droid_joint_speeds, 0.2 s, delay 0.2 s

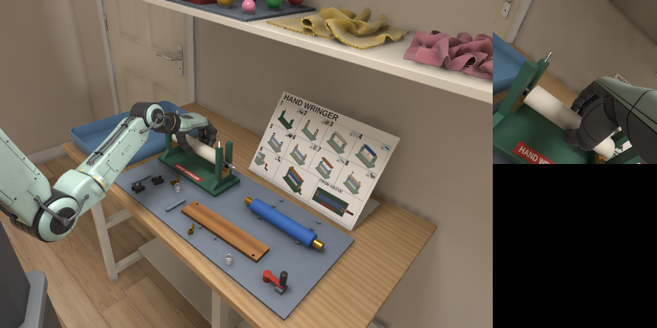R joints 46 12 98 -15 -56 16, 508 -484 117, 15 -29 -95, 47 -82 33, 35, tips 19 25 149, 27 79 150, 5 80 150, -17 79 145. Torso joints 727. Base. Camera -455 -267 713, 77 -32 -56, -34 -94 6

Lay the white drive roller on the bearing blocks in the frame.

[0.00, -0.01, -0.11, -0.03, 0.11, 0.04, 0.82, 0.000, 0.000, 0.000, 0.000, 0.000, 0.000, 0.000, 0.000, 0.000, 0.000, 0.000, 0.000, 0.000, 0.000, 0.000, 0.00]
